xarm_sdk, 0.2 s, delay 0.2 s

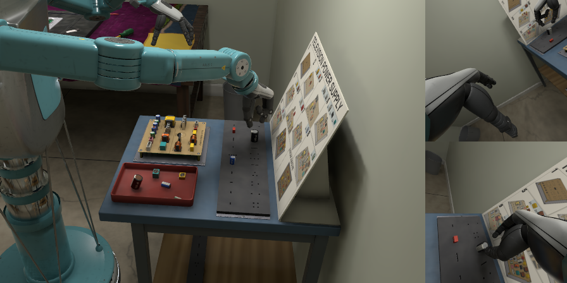R 688 -95 75, 0 0 -100, 88 47 0, 14, tips 15 26 125, 16 67 126, 7 43 74. L 470 261 170, 0 0 -100, -100 0 0, 96, tips 15 12 123, 21 -106 124, 4 -106 125. Base. Camera 455 -1037 654, 10 82 -56, 99 -11 2
right.set_servo_cartesian([687.8, -94.7, 75.3, 179.8, -0.1, 117.8])
right.set_gripper_position(126)
right.move_thumb(15.2, 26.0, 124.6)
right.move_index(15.5, 67.3, 125.9)
right.move_middle(6.5, 43.2, 74.1)
left.set_servo_cartesian([470.1, 261.0, 169.7, -180.0, 0.0, -90.0])
left.set_gripper_position(850)
left.move_thumb(15.2, 12.0, 123.1)
left.move_index(21.2, -105.7, 124.2)
left.move_middle(4.1, -106.2, 125.3)
base.move(0.0, 0.0, 0.0)

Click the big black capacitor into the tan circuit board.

right.set_servo_cartesian([686.8, -95.8, 43.0, 179.8, -0.1, 117.8])
right.set_gripper_position(124)
right.move_thumb(15.4, 26.0, 124.7)
right.move_index(15.5, 67.1, 125.9)
left.set_servo_cartesian([470.3, 261.0, 169.5, -180.0, 0.0, -90.0])
base.move(0.1, 0.0, 0.0)
